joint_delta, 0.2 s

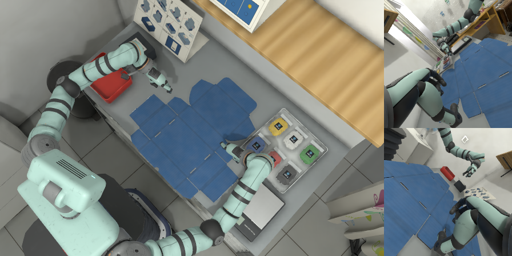R joints 58 29 -8 65 120 -116 -30, 586 -161 69, 0 21 -98, -1 98 21, 29, tips 13 11 91, 13 67 91, 5 37 63. L joints 57 51 -23 86 124 -93 -13, 564 191 140, 2 -18 -98, -28 94 -18, 28, tips 13 -11 91, 13 -67 91, 5 -37 62. Torso joints 209. Base. Camera 257 -369 1511, 20 25 -95, 73 -68 -3

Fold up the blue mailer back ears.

R493493502492487508482500t500500500i500500500m500500501 L517447490411536451388501t500500500i500500500m500499500
